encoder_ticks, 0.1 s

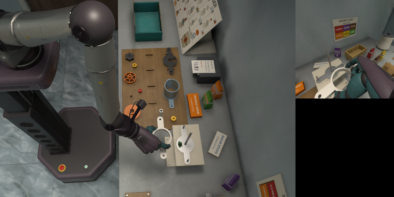R joints 24 63 -16 109 -26 -46 71, 520 -252 218, 48 31 -82, 55 -83 1, 48, tips 16 5 125, 15 90 126, 6 45 63, -10 43 55, -22 42 51. Torso joints 943. Base. Camera 437 -541 1163, 4 43 -90, 100 -6 1
2325,2760,1868,3291,1750,1529,2853,48,16,5,125,15,90,126,6,45,63,-10,43,55,-22,42,51,943,0,0,2048

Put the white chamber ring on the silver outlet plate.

2300,2672,1875,3266,1712,1641,2909,33,17,22,124,16,72,126,6,45,63,-10,44,55,-22,42,51,946,0,0,2048
